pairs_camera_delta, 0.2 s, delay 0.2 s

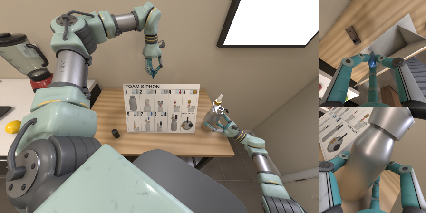R 318 71 657, -71 -53 46, 70 -51 50, 62, tips 0 -63 146, 16 21 143, -18 22 143. L -38 -198 605, 0 68 73, 99 12 -12, 12, tips 0 13 146, 13 -7 146, -12 -7 145. Base. Head 33 47. Camera 1426, 0 -68 -73

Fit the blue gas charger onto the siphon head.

R: position x=-1 y=+3 z=+3 rotation rx=-0.1 ry=+0.3 rz=-0.1 grip=-15 thumb thumb_x=+0 thumb_y=+28 thumb_z=-2 index index_x=+0 index_y=-16 index_z=-3 middle middle_x=-5 middle_y=-18 middle_z=-2 | L: position x=+110 y=+9 z=-87 rotation rx=-0.3 ry=-5.0 rz=-5.4 grip=-12 thumb thumb_x=+0 thumb_y=-12 thumb_z=-6 index index_x=-14 index_y=+9 index_z=-8 middle middle_x=+14 middle_y=+8 middle_z=-8 | base forward=+0 left=+0 turn_left=+0.0
